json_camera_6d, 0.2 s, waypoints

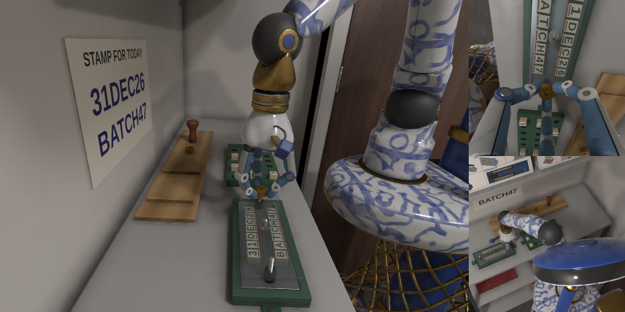R 48 60 482, -6 91 40, -93 -20 32, 21, tips 0 -18 146, 16 9 146, -16 9 146. Base. Camera 307, 5 -91 -40
{"arm": {"position": [0.048, 0.060, 0.482], "rotation": [-0.369, 0.354, -0.859, -0.927, -0.198, 0.317], "gripper": 0.021, "thumb": [0.000, -0.018, 0.146], "index": [0.016, 0.009, 0.146], "middle": [-0.016, 0.009, 0.146]}, "base": [0.000, 0.000, 0.000]}

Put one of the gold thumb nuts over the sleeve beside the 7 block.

{"arm": {"position": [0.048, 0.060, 0.482], "rotation": [-0.756, 0.223, -0.615, -0.652, -0.341, 0.677], "gripper": 0.006, "thumb": [0.000, -0.010, 0.142], "index": [0.007, 0.004, 0.141], "middle": [-0.006, 0.002, 0.141]}, "base": [0.000, 0.000, 0.000]}
